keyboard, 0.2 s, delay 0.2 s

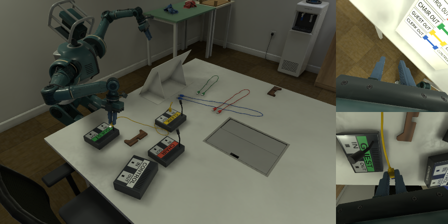R -297 821 1018, -11 97 -24, 92 0 -40, 14. L -143 680 1893, 41 91 -7, -17 0 -99, 34. Base. Camera 983, 0 60 80, 100 0 0

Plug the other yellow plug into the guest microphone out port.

R> x6 B 0 0 -0.2
